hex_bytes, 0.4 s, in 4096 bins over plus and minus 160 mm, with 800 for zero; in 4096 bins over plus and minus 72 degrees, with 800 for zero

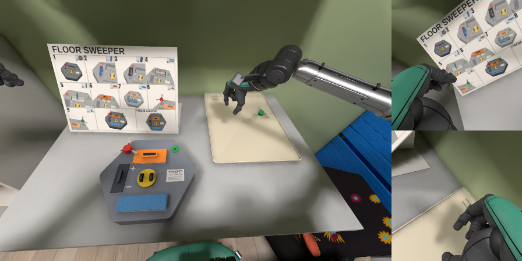R 134 332 407, -1 100 2, -42 -2 91, 23, tips 15 21 124, 15 73 126, 6 44 74, -10 40 66, -21 39 59. L -353 162 209, 0 100 0, 13 0 -99, 96, tips 15 12 123, 21 -106 124, 4 -106 125, -13 -107 122, -28 -104 102. Base. Head -7 37. Camera 447, 2 75 66, 100 -2 0

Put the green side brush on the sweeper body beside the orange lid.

2897E680E7EC7FB83FC4B800800800800800800800800800800800800800800800800800800800800800000800800800800800800800800800800800800800800800800800800800800
